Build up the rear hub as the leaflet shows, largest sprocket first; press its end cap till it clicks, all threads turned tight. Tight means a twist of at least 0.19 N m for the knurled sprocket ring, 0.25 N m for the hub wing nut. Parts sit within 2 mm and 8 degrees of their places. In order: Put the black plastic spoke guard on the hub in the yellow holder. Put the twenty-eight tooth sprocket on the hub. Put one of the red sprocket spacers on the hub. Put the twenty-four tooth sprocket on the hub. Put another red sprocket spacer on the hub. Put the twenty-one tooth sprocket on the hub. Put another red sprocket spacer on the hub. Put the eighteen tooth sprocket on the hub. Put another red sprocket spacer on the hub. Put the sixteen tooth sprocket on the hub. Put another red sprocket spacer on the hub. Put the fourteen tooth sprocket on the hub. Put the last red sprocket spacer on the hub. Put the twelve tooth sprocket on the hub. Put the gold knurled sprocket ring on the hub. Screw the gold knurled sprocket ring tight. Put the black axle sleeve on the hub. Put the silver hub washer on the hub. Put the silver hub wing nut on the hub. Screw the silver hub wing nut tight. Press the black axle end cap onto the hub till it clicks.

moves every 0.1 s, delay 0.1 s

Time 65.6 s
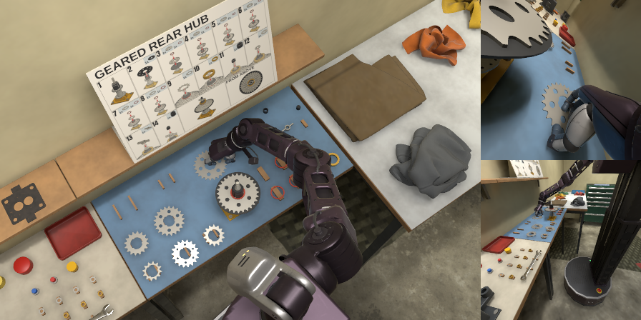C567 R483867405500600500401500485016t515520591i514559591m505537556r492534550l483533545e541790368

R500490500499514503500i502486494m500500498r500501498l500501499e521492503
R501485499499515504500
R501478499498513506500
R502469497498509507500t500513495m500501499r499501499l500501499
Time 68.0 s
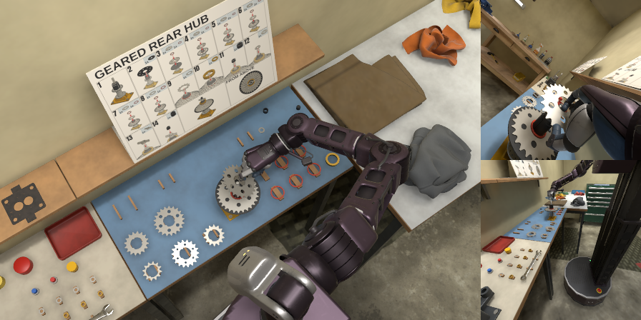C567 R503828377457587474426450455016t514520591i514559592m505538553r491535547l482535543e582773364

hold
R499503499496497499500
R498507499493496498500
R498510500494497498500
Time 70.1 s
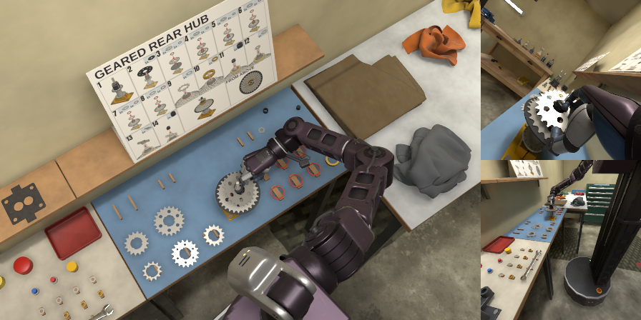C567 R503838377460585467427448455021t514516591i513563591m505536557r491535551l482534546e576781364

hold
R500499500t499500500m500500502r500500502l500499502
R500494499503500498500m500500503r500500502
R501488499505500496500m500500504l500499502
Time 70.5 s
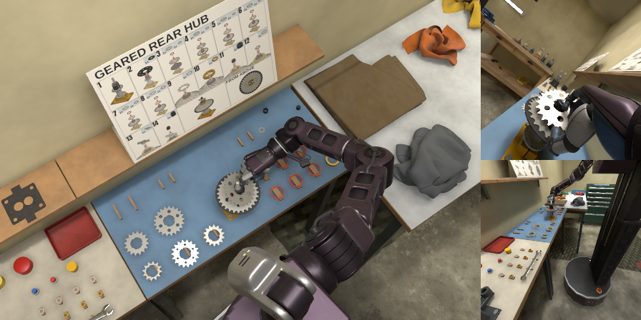C567 R503838378460586467427449455021t514516591i513563591m505536559r492534552l482533547e576781364

R501486499506501495500r500500502
R501485500505501495500l500500501
R501484500506501494500l500500501
R502483501507501494500r500500501
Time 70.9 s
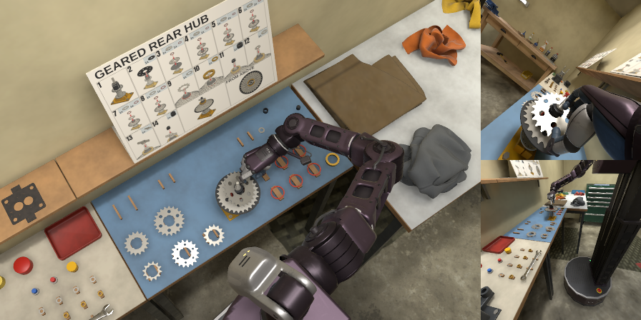C567 R504833378467591474423458452021t513516591i513563591m505536562r492534555l482533549e580775365

R504480502508501493500
R506480502508501493500
R504487501505501495500
R501495500
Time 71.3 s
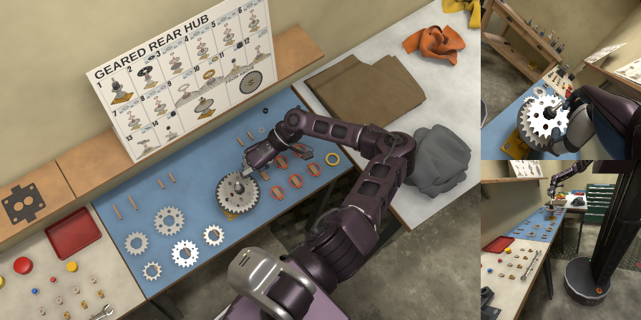C567 R507825379476596485419472449021t513516591i513563591m505536562r492534555l482533550e584766366

hold
hold
hold
Rt500498503i500503505m500500504
Rt501492510i501511511m499504519
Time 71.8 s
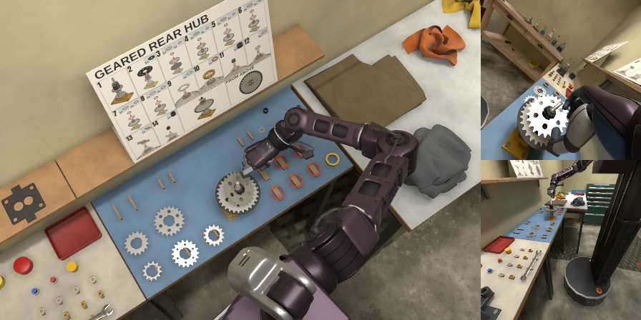C567 R507825380477596485418472450021t513516591i513563591m505536562r492534555l482533550e585765366

Rt501482513i503519512m499524537
Rt501478509i506518508m500544537
Rt500483503i505513502m501544522
Rt499492500i504505500m501532506
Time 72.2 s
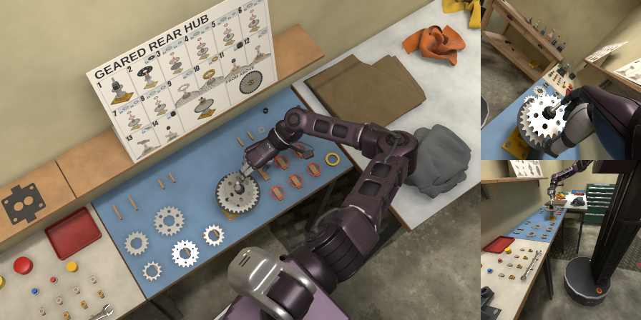C567 R507825380476596485418472450059t514499604i516583605m504557599r492534555l482533550e585765366

Rt498496499i502502499
hold
R499499499500501500500
R499494499500508499500i500503499m500501500
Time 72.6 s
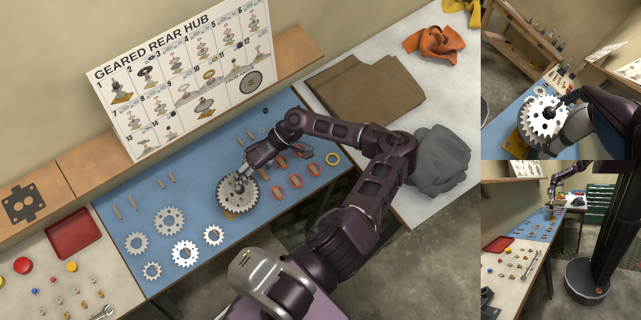C567 R507825379476596485418472450081t513490603i520586605m505589605r492534555l482533550e585765366

R499490498499515497500t500505501i500497500m500495500
R498489497498518497500t500512501i500490500m500489500
R496491496498519498500t500513501m500489500
R493495495498519498500t500513500i500494499m500489500
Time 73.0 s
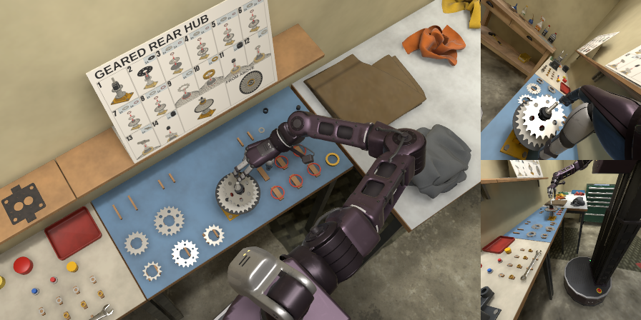C567 R506822379477597488410474465075t513495604i520581607m505584605r492534555l482533550e588759365

R490499492498520497500t500506500i500493499m500489500
R486503489498520497500t500506500i500497500m500495500
R483505487498519497500t500504500i500496500m500496500
R484505489497518498500t500504500i500499500
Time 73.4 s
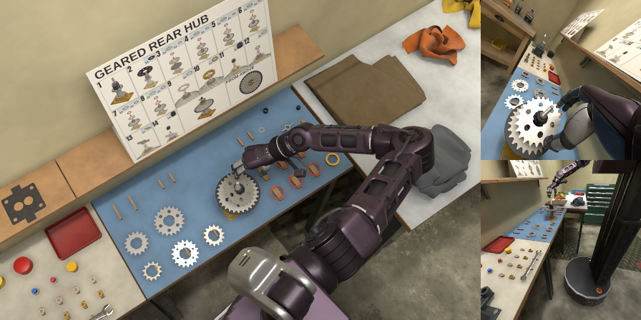C567 R503821377478597492403478493052t513506604i520572605m505571606r492534555l482533550e591756364

R488504491497518498500t500502500i500497500
R493507494498518498500t500509500i500496500m500495499r500500499
R497510497499517498500t500500501i500499500m500499500r500499500
R498512499499512499500t500498500
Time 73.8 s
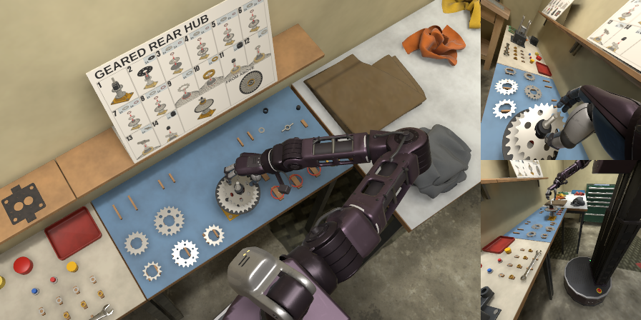C567 R498824373480598494404481518045t513511605i520569606m505569605r492534555l482533550e589758364

R499513500i500501500r500500501
R499512500
R500509500
R500507499
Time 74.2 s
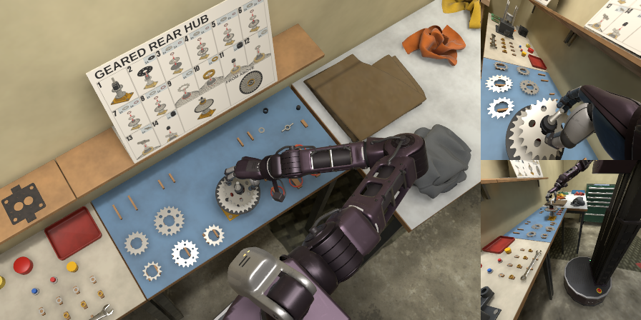C567 R498829373480598495406482529046t512510605i520569606m505568606r492534556l482533550e589763363

R500506499
R499505499
R499505499
R497503499
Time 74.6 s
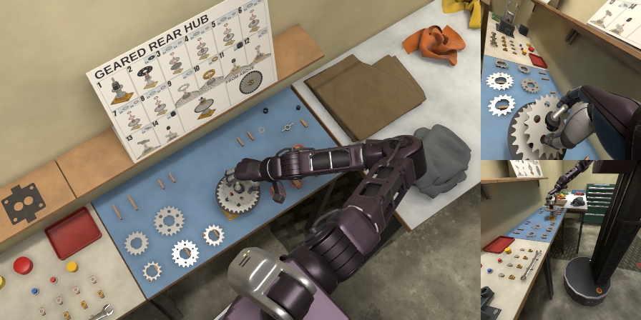C567 R498832373480598495406482529047t512509605i520569606m505568606r492534556l482533550e588764363

R496502499
R495502498
R495502498t500501500m500501500
R495502498
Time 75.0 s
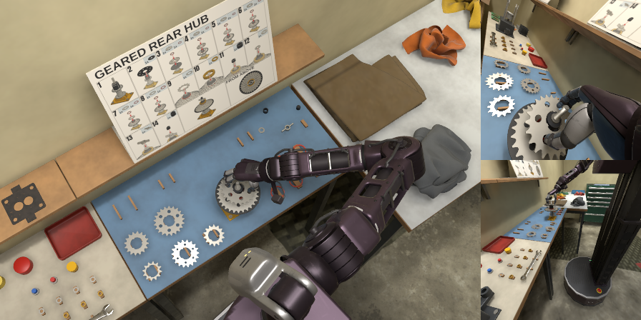C567 R497832373479598495406481529047t512509605i520568605m505568605r492534556l482533550e588766363

R495503498i501501500
R495503498t501502500
R495503498500500498500t501497500i501507500m501506500
R496503498501500494500t501489500i501516500m501515500
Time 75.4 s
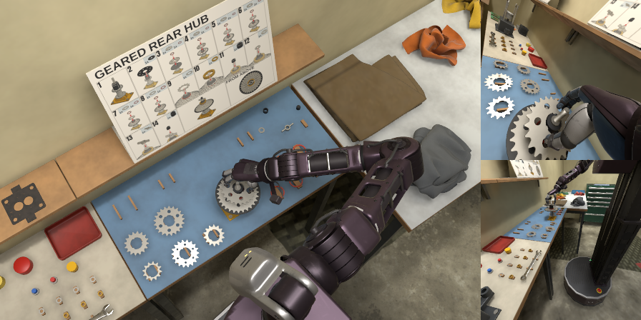C567 R496832373479598495406481529046t512509604i520566605m505568605r492534556l482533550e587767363

R497503498503500489500t501488500i501519499m501516499
R498504499504500487500t501488499i501517498m500514499
R499504500504500488500i500509498
R499502500503500492500t500499500i499498501m499499501
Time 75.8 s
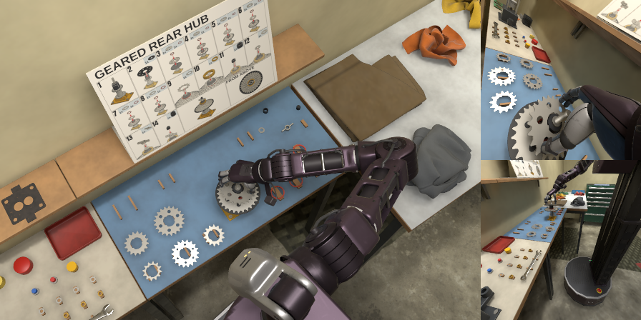C567 R496832372491600498404492528074t513497604i521585604m506584604r492534556l482533550e585769364

R500502499501499497500t500503500i499494501m500494501
R500501499500493499500i499493502m500494501
R500501499500486500500t500504501i500497501m500499501
R499501500500483500500t500513501i500493501m500495500r500500498
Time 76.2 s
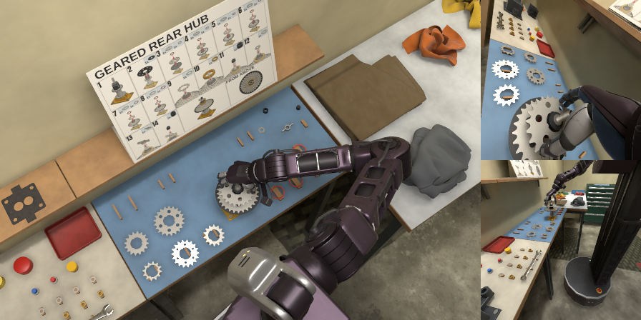C567 R496833373498600500403498524072t513497604i520582605m505582605r492534556l482533550e583770365

R500502500500482500500t500519501i500491501m500491500l501500498
R499502500500482500500r500500497
R499503500500482500500t499508500i500497500m500495500
R499503499500481500500t499499500i500500499m500501500r500500498l501500498
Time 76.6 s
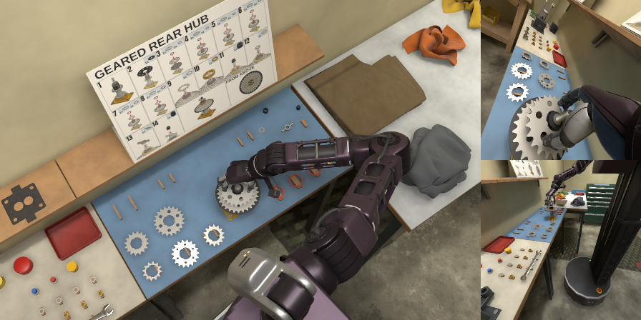C567 R496833373498600500400498499053t514509605i520575606m505574605r492534554l482533548e582767367

R499503499500481500500t499495500i500502499m500503500r500500498
R499503500500482500500t499493500i500503500m500504500r500500498l500500498
R500503500500482500500t498493500i500503500r500501498l500501499
R500503499500482500500t498494500i500502500m500503500r500501499
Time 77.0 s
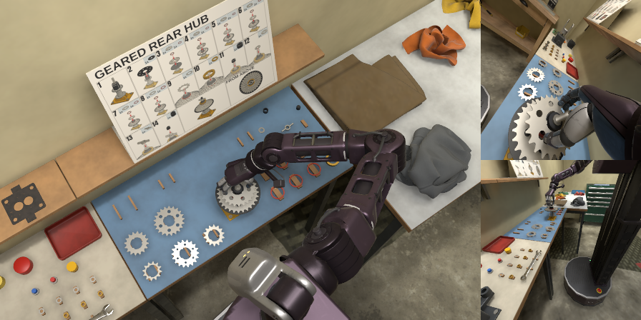C567 R496833373498600500404498473054t514508605i520576606m505575605r492534551l483533546e579767369

R499503499500481500500t498495500i500502500r500501501l500500501
R499502500500481500500r500500502l500500502
R499502499499481500500t499497500m500502501
R500502499500481500500t499498499r500500502l500500502
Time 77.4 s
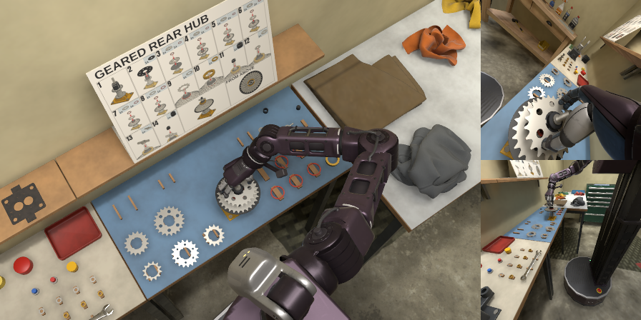C567 R496833373498600499414498449063t514503605i520579606m505577605r492534552l482533546e575770370

R499502499500480500500m500502500
R499502500500480499500t499501500i500499500m500501500
R499502500500480499500t499500500
R499502499500481500500
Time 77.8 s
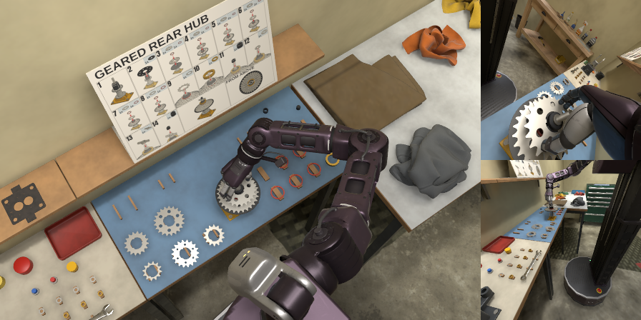C567 R496833373498600499432498427064t513501605i520579606m505578605r492534553l482533548e570772371

R500501499500482500500i500501500
R500499499500487499500t499499500e489499504
R499497499
R499497499t500498500i500501500m500501500r500500502l500500501
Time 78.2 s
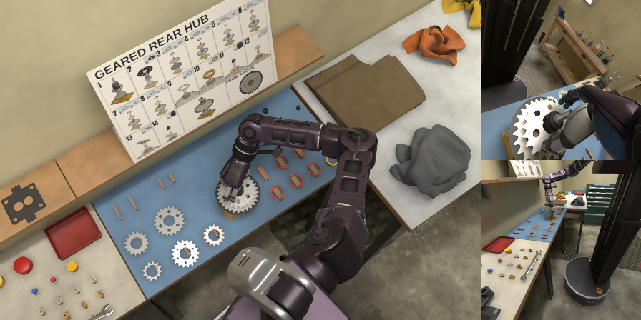C567 R496833373499600498451498413065t513501605i520579606m505578605r492534554l482533548e565773373

hold
Rl500500501
Rr500499501
R500499499
R501494500
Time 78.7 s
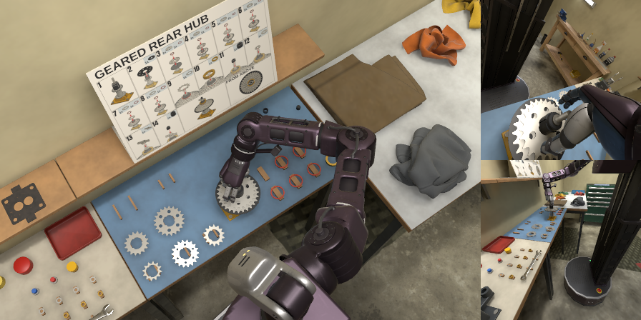C567 R496832373499600498452498412068t513499605i520580606m505579605r492534556l482533549e564773373

R503490500t500503500i500497500m500495500
R508489501t500509500i500491500
R514492503t500503500i500497500m500495500
R522495505t500503500i500497500m501495500
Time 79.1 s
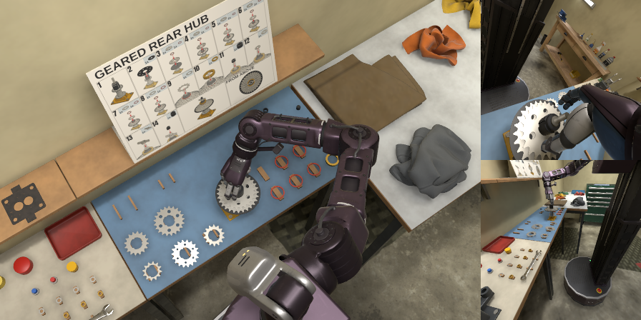C567 R497829373499600498452498413061t513502605i520576606m505576605r492533556l482533549e566771373

R528497506t500503500i500498500
R533503507500503500500t500507500m500497500r500500499
R535509508500506500500t500501500i500499500m500499500
R534521508500508500500t500507500i500497500m500496500
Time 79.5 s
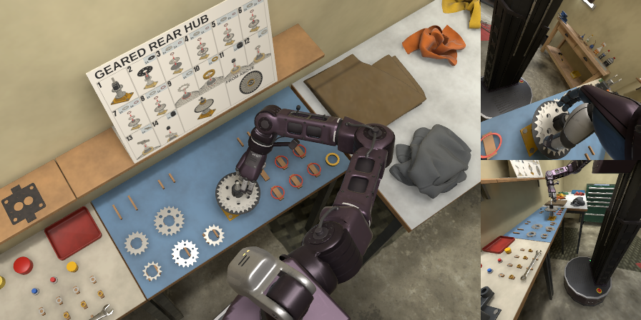C567 R509829376499600498450498413052t513507605i520572606m506571605r492533556l482533549e575767371

R531531507500510500500t501519497i500490499m500490498r500500498l501500498
R525536506500511499500t500502500i500500499m500499500r500501500l500500501
R518537504501512499500t500493500m500505501r500500501e504505496
R511535502501513500500i500505500m500507501l500500501
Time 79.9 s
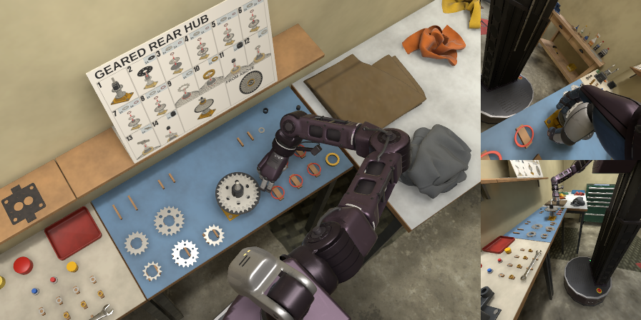C567 R522840379499600498439498421033t513520604i520566605m505564604r492534554l482533549e582766367

R507531501501513500500
R503524500500509500500
R501517500500505500500
R500509499
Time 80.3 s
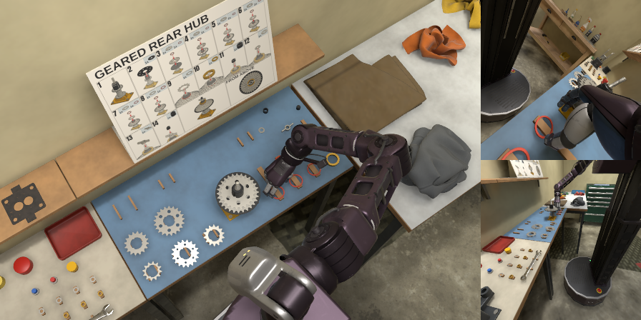C567 R525853380498600498426498432050t513508605i520571605m505571605r492533556l482533550e582770366

hold
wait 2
R499499500
hold
R499503500
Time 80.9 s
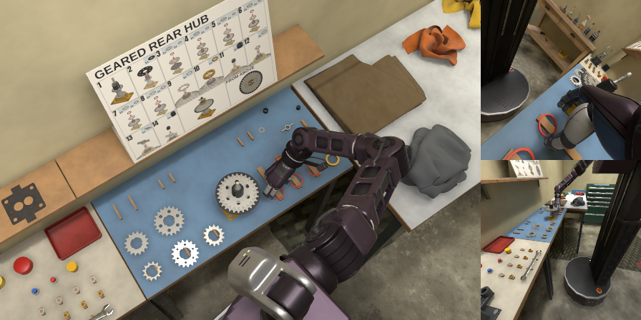C567 R525856380498600499425498434050t513508605i520571605m505571605r492533556l482533550e581771366

R499509500
R499514499
R499515499
R499513499
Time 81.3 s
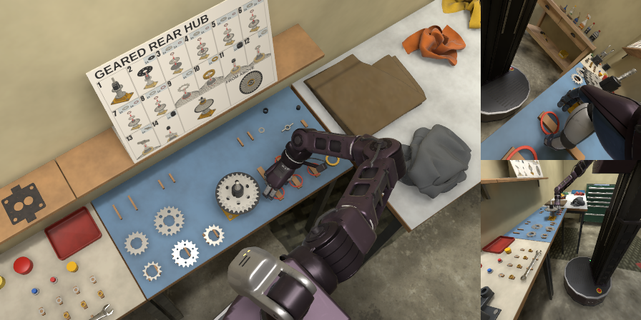C567 R525859380498600499425498434050t513508605i520571605m505571605r492533556l482533550e580774366

R500508499
R500504499
hold
hold
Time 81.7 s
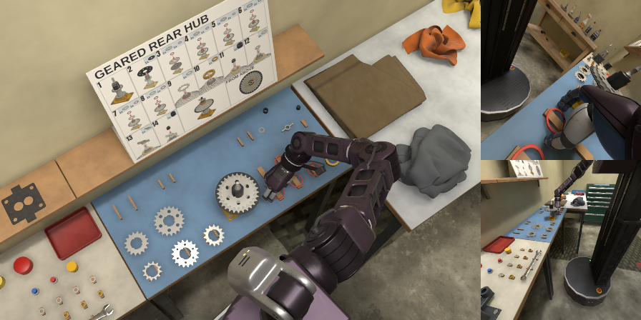C567 R525863380498600498425498434050t513508605i520571605m505571605r492533556l482533550e578776365

Rt500505500i500495500m500495500
Rt500502500i500499500m500499500
Rt500505499i500498500m500498499r500501498l500500499
Rt500504500i500495500m500495500r499500500l500499500
Rt500504500m500495500
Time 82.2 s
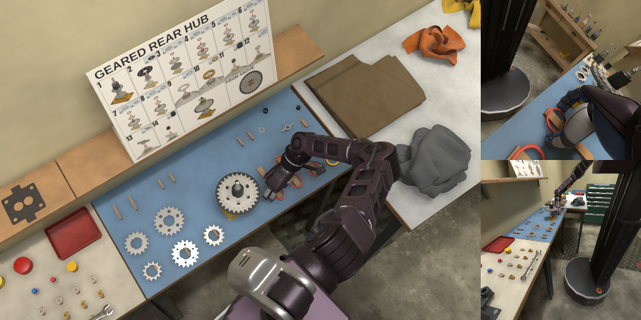C567 R525863380498600499425498434045t513511605i520569605m505569605r492534555l482533550e578777365

Rt500504500i500495500m500495500r500500501l500500501
Rt500499500i501500500
Rt500504500i500499500r500500499l500500499
Rm500499500r500500498l501500498
Rt500506500i500498500r500500497
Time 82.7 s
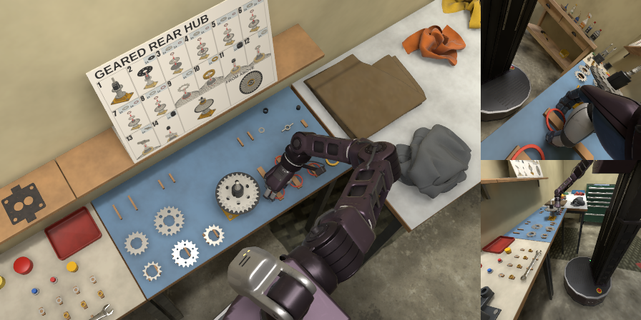C567 R525863380498600499425498434038t513513605i520565605m505564605r492534555l482533550e578776365

Ri500497500m500498500l501500498
Rt500505499m500497499r500500498
Rr500501498
R499499499l500501499
R499492499500502500500
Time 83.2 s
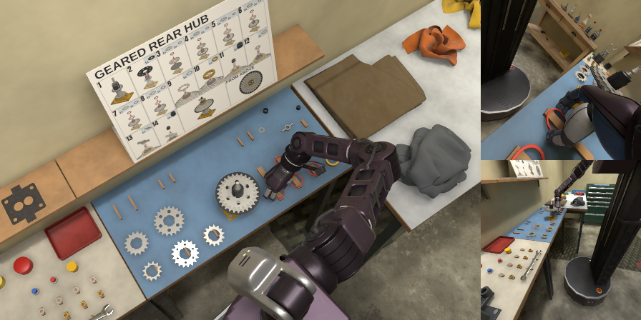C567 R525863380498600499425498434037t513514605i520564606m505564605r492534552l483533547e578776365

R499484499500504500500
R500473499500507501500
R499463499500511502500
R497455499499513502500
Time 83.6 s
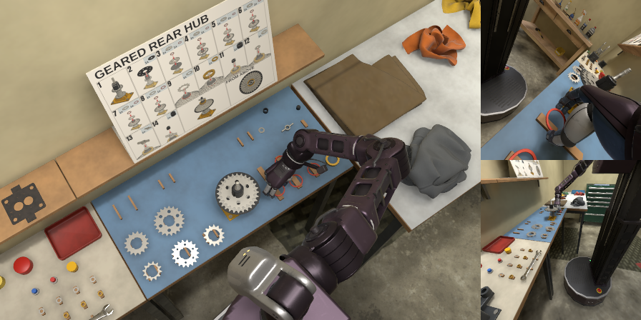C567 R525855380497600499420497440037t513514604i520564606m505564605r492535551l482534546e582772365

R494450498499514502500
R487448495499515503500
R479448493499515503500
R468455491498515503500
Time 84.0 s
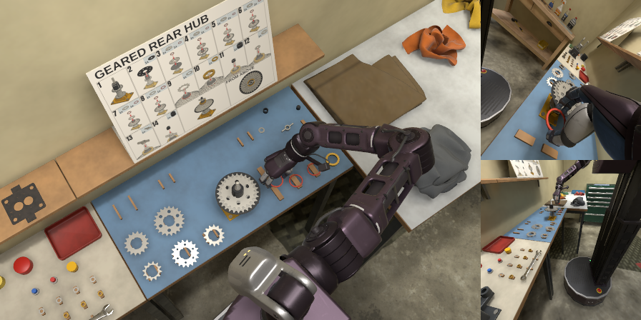C567 R521834379494600499410494458037t513514604i520564606m505564605r492535551l482534546e590757364

R458464489498515503500
R456477487499514502500
R458486488499513502500
R466494490499514502500
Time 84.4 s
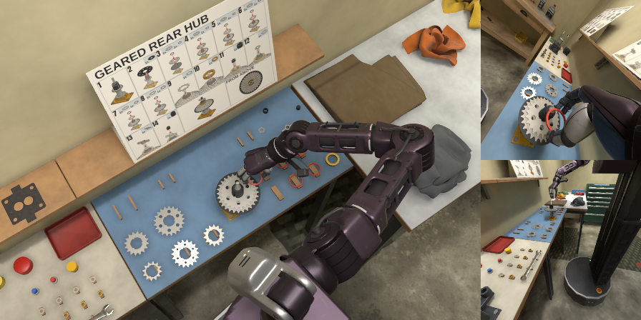C567 R505821375491600500403491477037t513514604i520564606m505564605r492535551l482534546e590754364

R475501492499514502500
R486512495499513503500e494508502
R495522497499512503500
R499524499
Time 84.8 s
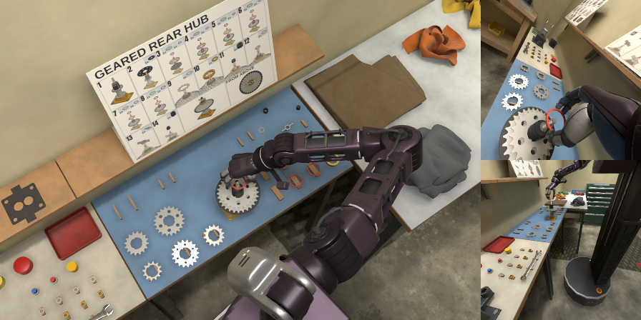C567 R496823373487599500401487496037t513514604i520564606m505564605r492535551l482534546e586759366

R500520499500503500500
R499511499
hold
hold
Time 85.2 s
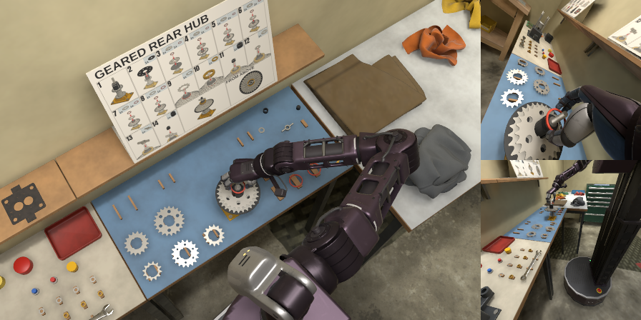C567 R496830373487599500401487501037t513514604i520564606m505564605r492535551l482534546e585763366

R500500499
hold
R499503499499499500500
R499506499498499500500
R499508499498500500500
R500508499
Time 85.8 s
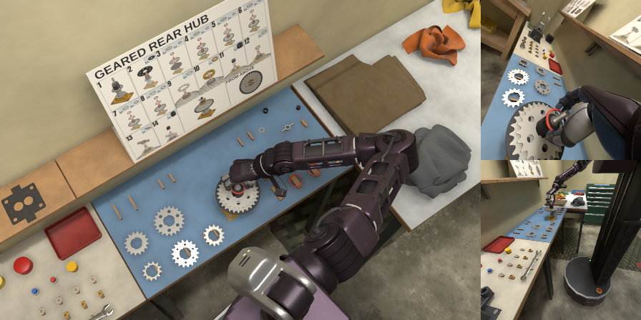C567 R496831373487599499401487500037t513514604i520564606m505564605r492535551l482534546e585764366

R500507499
R501505499
R500503499
R499502499
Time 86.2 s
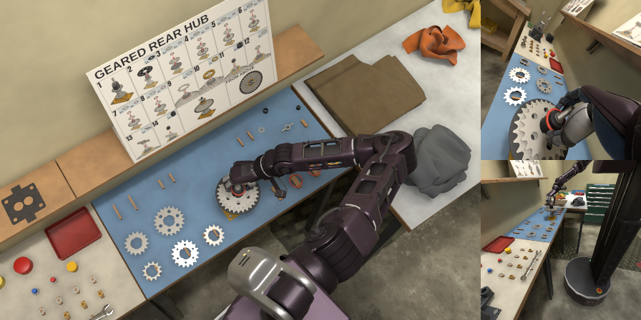C567 R496834373487599498401487500037t513514604i520564606m505564605r492535551l482534546e584765366

R498501499500500499500
R498500499
R497500500500500498500
R497501499500500497500
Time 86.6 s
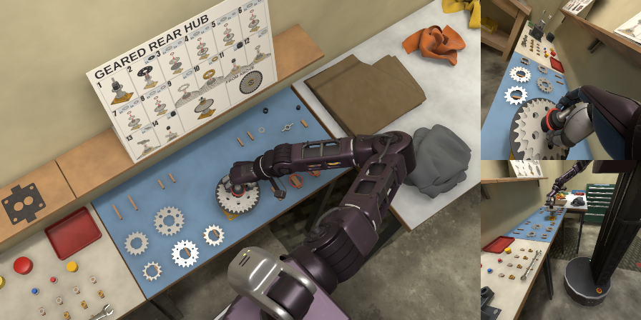C567 R496835373487599498401487501037t513514604i520564606m505564605r492535551l482534546e584766366

R498502499500500496500
R499503499500500496500
R499505499500500496500
R498505499500500496500
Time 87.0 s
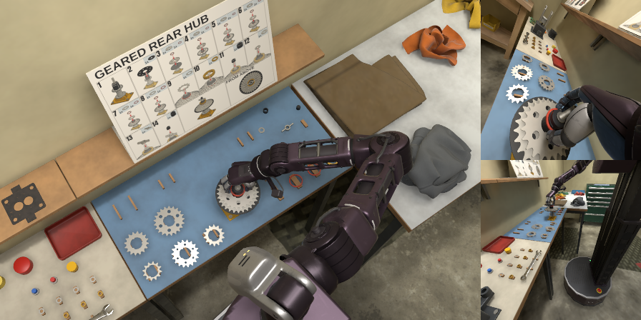C567 R496836373492600498400492501037t513514604i520564606m505564605r492535551l482534546e582767367

R499505499500500496500
R499505499500500496500t501504500m500499500
R499503499500500497500t500502500i500499500
Rt500499500i500501500m500501500
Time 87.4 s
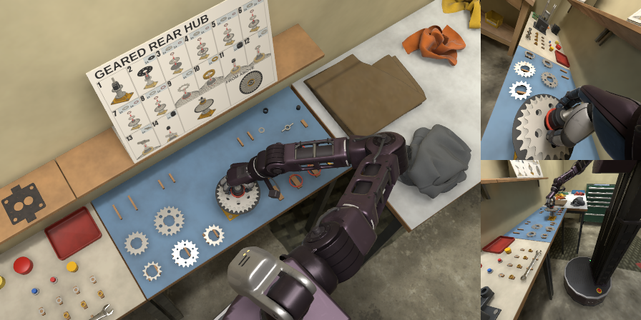C567 R496838373498600497400498501037t513514604i520564606m505564605r492535551l482534546e580769367

Rt500497500i500503500m500503500
Rt500495500i500505500m500505500
Rt500495500i500506500m500505500r500500502l500500501
Ri500504500r500499502l500499502
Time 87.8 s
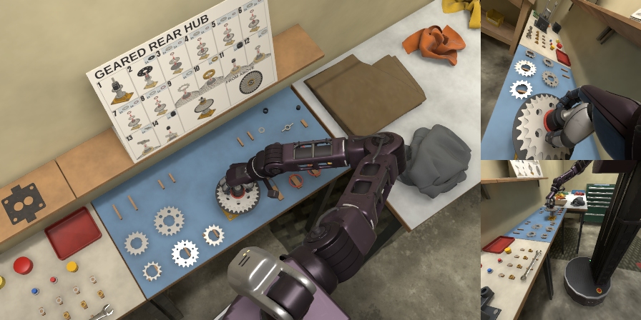C567 R496838373499600497400499500043t513511605i520567606m505567605r492535551l482534546e580769367

Rr500499503l500499502
Rr500500502l500499502
Rr500500502
Rl500500501
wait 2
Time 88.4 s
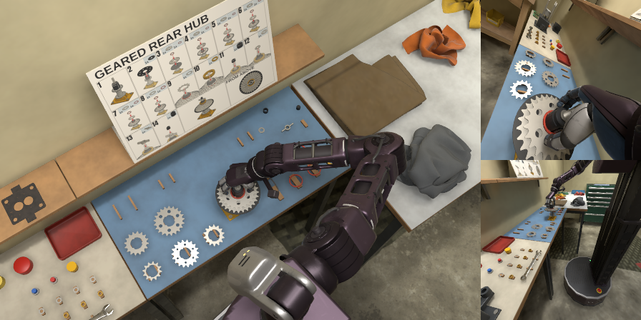C567 R496838373499600497400499500050t513508605i520571606m505570605r492534555l482533550e580769367

R500487499
R500474499
R500468499
R499468499
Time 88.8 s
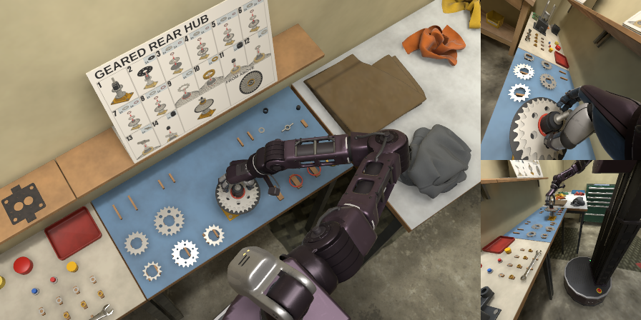C567 R496832373499600498400499500050t513508605i520571606m505570605r492534555l482533550e581766368

R499468499
R499470499
R499480500
hold
